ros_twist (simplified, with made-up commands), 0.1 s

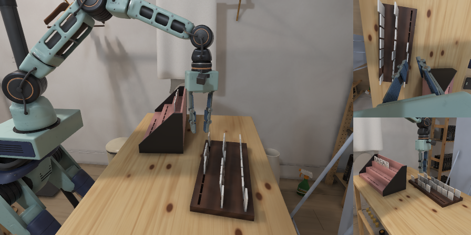R 611 35 167, -1 -11 -99, -95 -31 4, 31. Base. Camera 647 -647 482, -15 91 -38, 99 15 -3

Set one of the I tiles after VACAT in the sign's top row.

twist: {linear: {x: 0.052, y: -0.104, z: -0.136}, angular: {x: -0.06, y: -0.12, z: -0.93}}
gripper: {position: 0.031}
cmd_vel: {linear: {x: 0.000, y: 0.000}, angular: {z: 0.00}}
